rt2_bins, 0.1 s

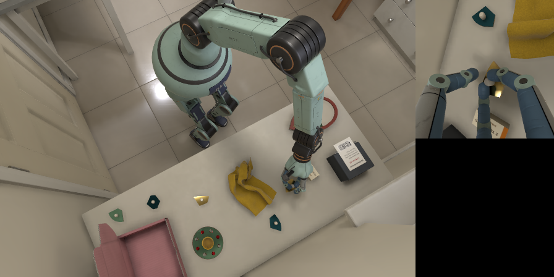R 550 -172 842, 37 -45 -81, -69 45 -57, 15, tips 0 -19 147, 13 5 146, -12 5 145. Base. Camera 364 -456 1933, -16 20 -97, 78 63 0

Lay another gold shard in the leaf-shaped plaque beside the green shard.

0 125 151 128 121 123 131 254 128 128 128 128 128 128 128 128 128 128 128 128
